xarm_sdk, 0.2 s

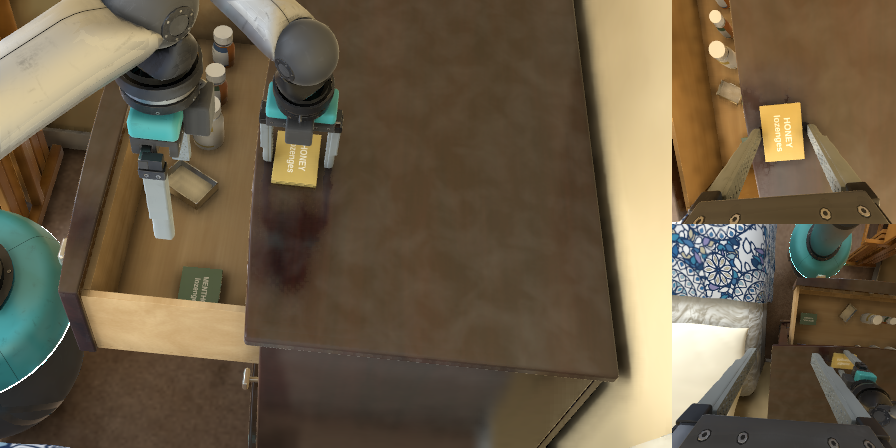R 426 -179 450, 0 0 -100, 0 100 0, 80. L 535 49 229, 0 17 -99, 100 0 0, 68. Camera 555 -644 1112, 3 56 -83, 99 7 9
right.set_servo_cartesian([426.5, -178.7, 450.0, -180.0, 0.0, 180.0])
right.set_gripper_position(850)
left.set_servo_cartesian([534.7, 48.5, 228.6, -179.9, -9.8, 89.8])
left.set_gripper_position(722)

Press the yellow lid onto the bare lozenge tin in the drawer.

right.set_servo_cartesian([426.5, -178.8, 450.0, -180.0, 0.0, 180.0])
left.set_servo_cartesian([534.7, 48.2, 228.7, -179.9, -9.7, 89.8])
left.set_gripper_position(298)
